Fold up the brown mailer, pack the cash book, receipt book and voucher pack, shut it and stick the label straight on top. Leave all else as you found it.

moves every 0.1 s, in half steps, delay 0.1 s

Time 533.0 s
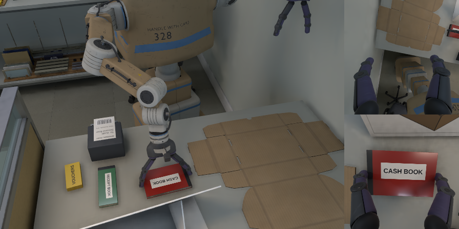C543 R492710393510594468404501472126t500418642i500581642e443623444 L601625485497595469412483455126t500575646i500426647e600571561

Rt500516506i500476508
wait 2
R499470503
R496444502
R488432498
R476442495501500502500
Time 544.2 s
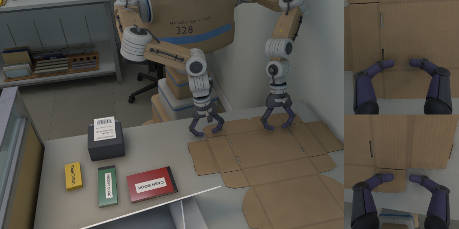C543 R531711444519597486403516480030t500476630i500523630e469623464 L598710448509591459402500479030t500524630i500477631e611619521

L501512502
R499500503 Lt500502500
Ri500500501 Lt500499500i500505499
L500508504t500495499i500509497
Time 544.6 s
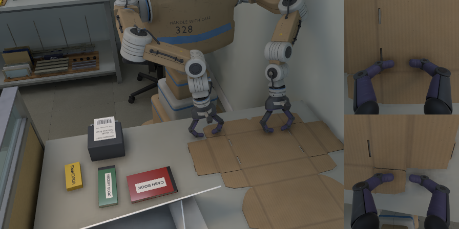C543 R531712444519597486403516480030t500476630i500523630e469624464 L598712448509590458402500479030t500524629i500478629e611621521

Lt500493498i500512496
R510498503 Lt500495499i500506498
R518496506i500501502 Lt500504504i500492504
R520496507i500502502
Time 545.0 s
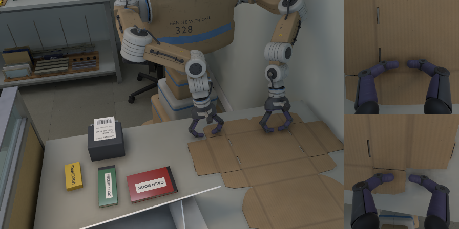C543 R531712444519597486403516480029t500476630i500522630e470624464 L597713448509591458402500479014t500519626i500488626e611622521

R513496505 Lt500507506i500490505
R506498504i500500501 Lt500507505i500491503
Lt500507505i500492503
R501498502500500500500i500497500 L501498502500500500500t500508505i500492503
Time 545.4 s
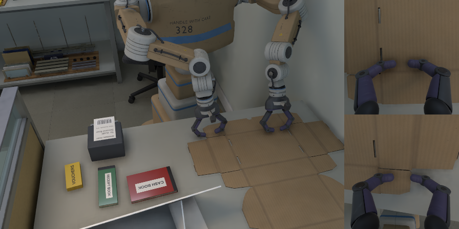C543 R534712445518597486403515480033t500476630i500526631e472624465 L598712448509591458402500479023t500520628i500481629e611621521

Lt500508505i500492504
R501498502i500497500
Ri500496500 Lt500506504
Li500497502
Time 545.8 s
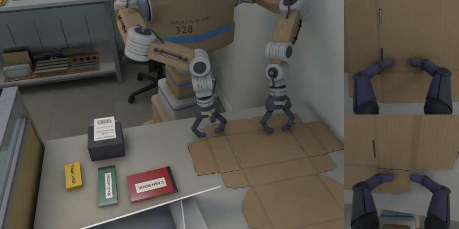C543 R534712445518597486403515480032t500476630i500525631e472624465 L598712448509590458402500479033t500525631i500475631e611621521

Ri500496499
R505498502i500496499 L497508503i500498502
R512498504 L497516503t500504503
R515498505499498498500i500495499 L497518503i500499502
R517498504 Lt500504503
R515496505i500491498 Li500500502
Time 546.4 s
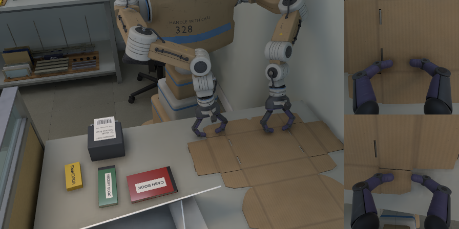C543 R534712445518597486403515479035t500476630i500528632e473624465 L598712448509590458402500479034t500524630i500474630e611621521

R512492504i500489497 Lt500503503i500501502
R512484504i500487497
R510478504i500486496 Li500502503
R512470504i500484495 Li500503503
